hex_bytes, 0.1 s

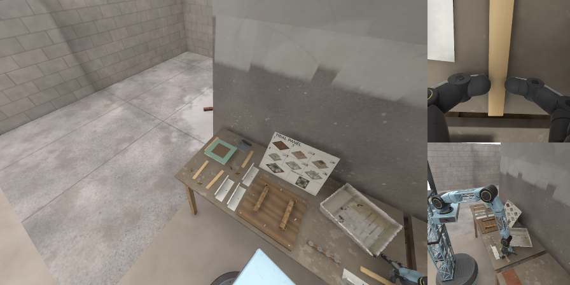R 874 1066 27, 4 100 6, 51 -7 86, 16, tips 0 -22 158, 30 114 165, 0 17 160, -30 114 165. Base. Head 46 48. Camera 1085, 0 74 67, 100 0 0

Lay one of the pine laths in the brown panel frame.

8008146E1800800800FDB8008008008008008008007F38018007E280C800800800800800
